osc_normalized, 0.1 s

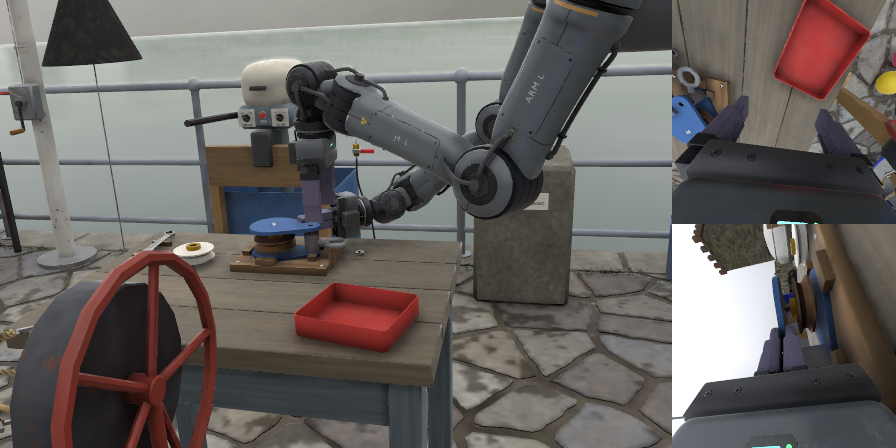R 566 -239 81, 80 60 -1, -1 0 -100, 8. L 463 15 195, 0 0 -100, 0 100 0, 94. Base. Camera 196 1067 507, 21 -93 -30, -98 -21 -6

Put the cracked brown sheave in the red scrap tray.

[0.002, 0.000, 0.037, 0.000, 0.000, 0.000, 1.00, 0.000, 0.000, 0.000, 0.000, 0.000, 0.000, -1.00, 0.000, 0.000, 0.000]
